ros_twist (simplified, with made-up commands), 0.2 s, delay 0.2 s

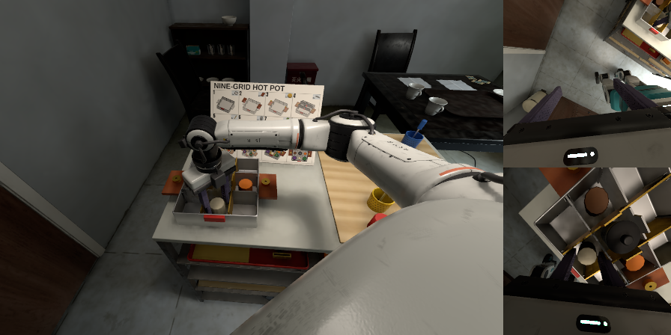R 492 -162 60, 0 0 -100, 14 -99 0, 54. L 301 321 497, 0 0 -100, 0 -100 0, 128. Base. Head -34 45. Camera 137 -46 570, 59 -40 -70, -57 -82 0

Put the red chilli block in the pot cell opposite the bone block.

right_twist: {linear: {x: 0.000, y: 0.000, z: 0.059}, angular: {x: 0.00, y: 0.00, z: 0.00}}
right_gripper: {position: 0.053}
left_twist: {linear: {x: 0.000, y: 0.000, z: 0.000}, angular: {x: 0.00, y: 0.00, z: 0.00}}
left_gripper: {position: 0.128}
cmd_vel: {linear: {x: 0.000, y: 0.000}, angular: {z: 0.00}}
head: {pan: 0.00, tilt: 0.00}
